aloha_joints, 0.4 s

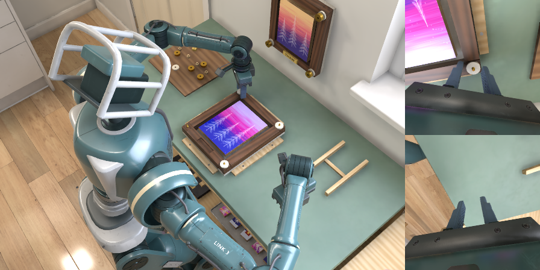R joints 85 77 -79 122 -88 95 -46, 365 -328 122, 0 1 -100, 100 2 0, 33. L joints 79 35 -82 86 82 -91 33, 515 171 52, -1 -1 -100, 30 95 -1, 39. Torso joints 349. Base. Camera -62 -739 1261, 24 54 -81, 87 -49 -7
[1.384, 0.616, -1.433, 1.505, 1.433, -1.589, 0.575, 0.36, 1.484, 1.342, -1.383, 2.126, -1.528, 1.662, -0.805, 0.30, 0.349, 0.000, 0.000, 0.000]

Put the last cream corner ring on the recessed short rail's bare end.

[1.433, 0.708, -1.418, 1.586, 1.483, -1.635, 0.611, 0.36, 1.485, 1.341, -1.383, 2.127, -1.527, 1.664, -0.804, 0.30, 0.349, 0.000, 0.000, 0.000]
